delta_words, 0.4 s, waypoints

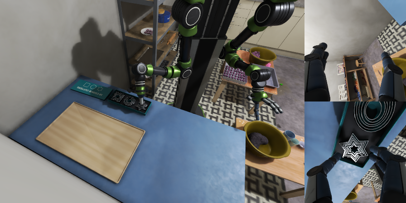R -63 752 617, 1 100 -1, -11 1 99, 68, tips 0 -43 145, 12 42 146, -12 42 147. L 678 671 464, 16 32 -93, -5 95 31, 126, tips 0 75 145, 12 -74 147, -12 -74 147. Base. Camera 1612, 1 77 64, 100 -1 0

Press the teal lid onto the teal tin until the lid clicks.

R left 52 up 25 away 23 cw 4 open 58t500470501i500531500m500531500 L right 0 B500500500
